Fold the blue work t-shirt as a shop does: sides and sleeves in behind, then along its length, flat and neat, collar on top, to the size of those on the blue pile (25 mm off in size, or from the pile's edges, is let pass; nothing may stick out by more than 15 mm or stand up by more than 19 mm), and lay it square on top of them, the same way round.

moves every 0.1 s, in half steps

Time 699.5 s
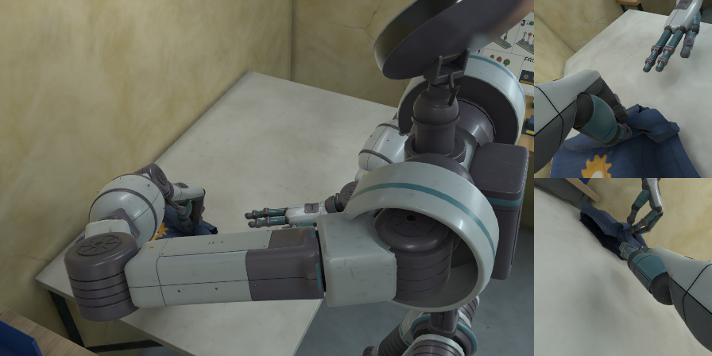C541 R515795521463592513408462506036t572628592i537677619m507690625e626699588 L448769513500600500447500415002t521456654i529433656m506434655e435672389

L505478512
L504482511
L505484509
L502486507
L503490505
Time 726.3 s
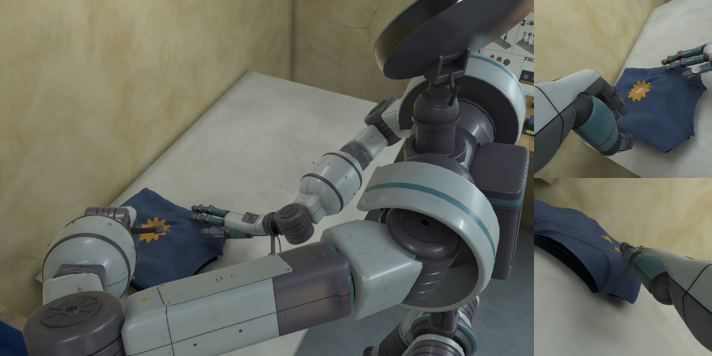C541 R472791513464590525417457537035t572628592i538678619m507689626e591729573 L418748469499600505524505403037t521471653i530413654m506413655e444646339

R503540497
R501534498e500508494
R500526500e497504497
R500512500499500502500
R500504500
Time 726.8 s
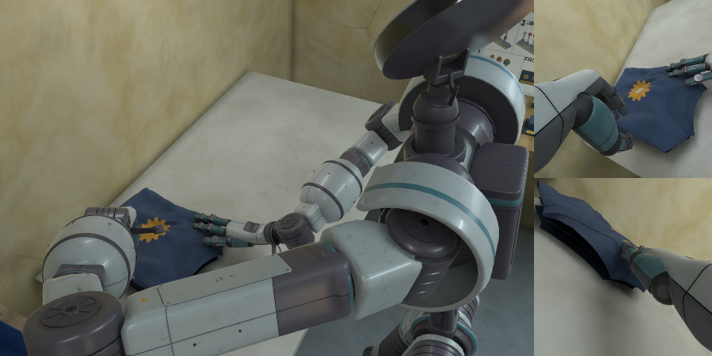C541 R473798513464590525418457537035t572628592i538678619m507689626e591731572 L418748469499600505524505403037t521471653i530413654m506413655e443646339

hold
hold
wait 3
R500502500
R500506500
R498510499
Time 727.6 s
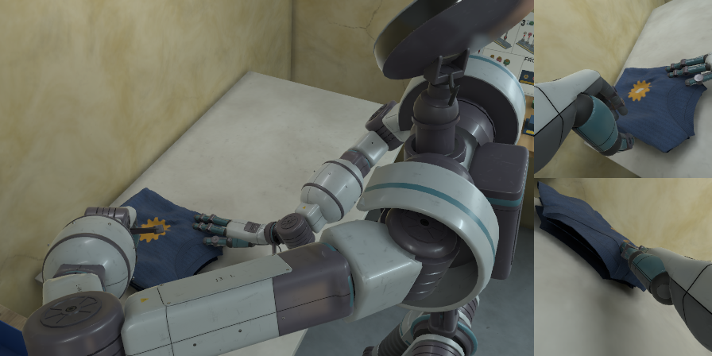C541 R473799513464590525418457537035t572628592i538678619m507689626e591731572 L418748469499600505524505403037t521471653i530413654m506413655e443646339

R498510499
R500510500
R500512500
R500512500i500499501
R500512500
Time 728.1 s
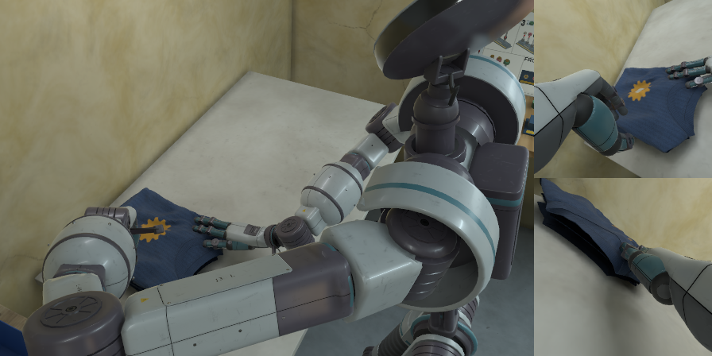C541 R473801512463590525418456537036t572628592i537679618m507690626e591732571 L418748469499600505524505403037t521471653i530413654m506413655e443646339

R502512501i500498502
R502512501m499500500
R502514501500500497500i500497503
R502516501m500499502
R502516501i500496505
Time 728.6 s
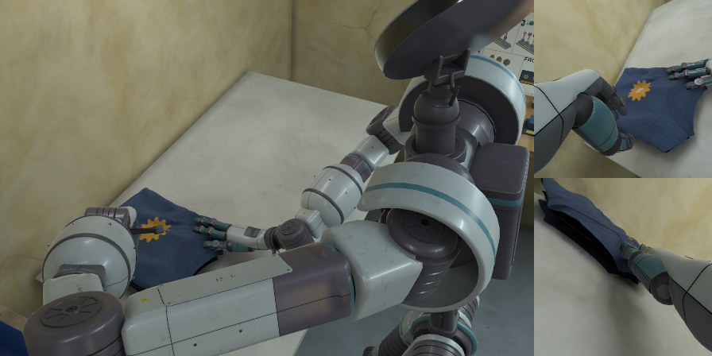C541 R472803513462589525418455537037t572628591i538680616m506691624e591733570 L418748469499600505524505403037t521471653i530413654m506413655e443646339

R500500500500500500500i500495506m500497503
R502498501500500497500t501499501i500494507m500496504
Rt501499501i500494507
hold
hold
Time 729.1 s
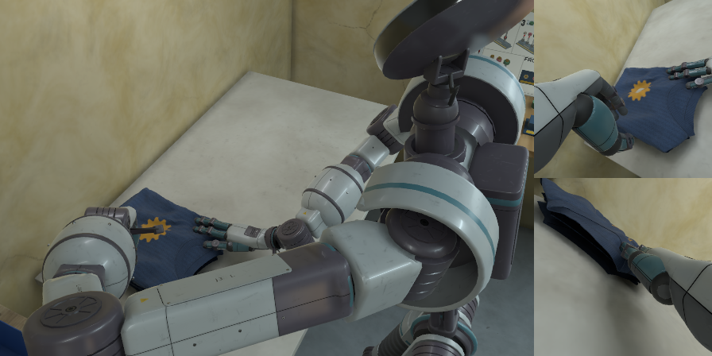C541 R472802512462589525419455537035t573628592i538678619m506689626e592733570 L418748469499600505524505403037t521471653i530413654m506413655e443646339

Ri500495505
hold
hold
hold
R502494501498500493500
R502482501
